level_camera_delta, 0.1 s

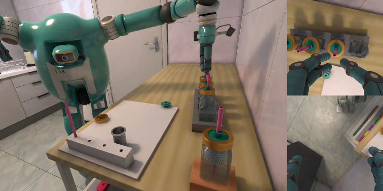R -506 35 475, 0 100 0, 97 0 25, 126, tips 0 -75 146, 12 74 147, -12 74 147. L 220 140 563, 8 100 5, -27 7 -96, 16, tips 0 18 146, 12 -17 147, -12 -14 146. Base. Camera 337, -3 38 93, 100 8 0

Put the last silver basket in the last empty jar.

R500500500 L464471481499489501540t500521500i500479500m500476501 B500500500
